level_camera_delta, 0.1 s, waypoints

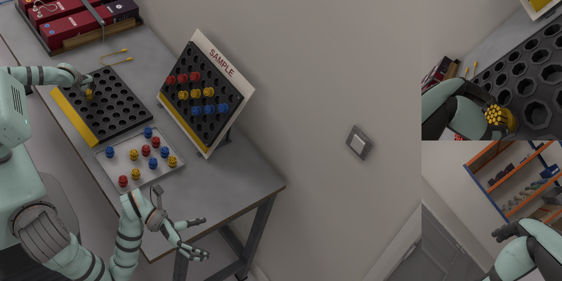R 117 1257 693, 99 8 7, 7 0 -100, 81, tips 13 -10 103, 18 89 104, 3 90 105. L -316 1640 1524, 1 100 2, -50 3 -87, 22, tips 13 -21 104, 19 -55 105, 5 -56 105. Base. Camera 2491, 8 78 63, 99 -11 0

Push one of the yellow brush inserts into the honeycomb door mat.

R500500499500500500500 L500507499500490500485t501484496i500509497m500507497 B500500500
